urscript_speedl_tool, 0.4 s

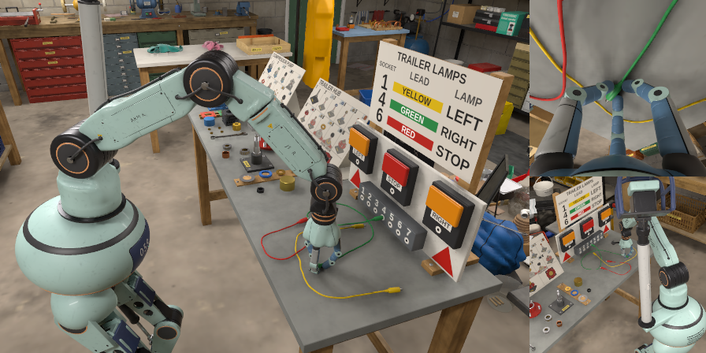R 149 710 762, 1 100 0, 55 0 -83, 17, tips 0 -15 147, 14 8 147, -16 9 147. Base. Camera 1545, 0 50 87, 100 -1 0

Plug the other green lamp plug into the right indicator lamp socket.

speedl(in_tool([-0.022, 0.022, -0.015, 0.00, 0.00, -0.60]), a=5)
rq_move(255)
set_thumb([0.000, 0.013, -0.006])
set_index([-0.006, -0.004, -0.006])
set_middle([0.013, -0.006, -0.008])
set_base([0.000, 0.000, 0.000])
